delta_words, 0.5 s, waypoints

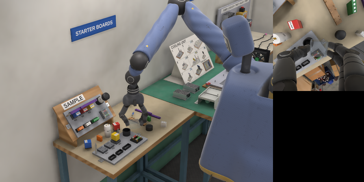R -25 982 1601, 1 100 1, 98 -1 20, 49, tips 0 -35 176, 15 37 178, -15 37 178. Camera 1069, -1 45 89, 100 1 0

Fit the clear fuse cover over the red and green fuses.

R right 10 down 11 near 59 ccw 37 close 15t500521494i500482496m500482496
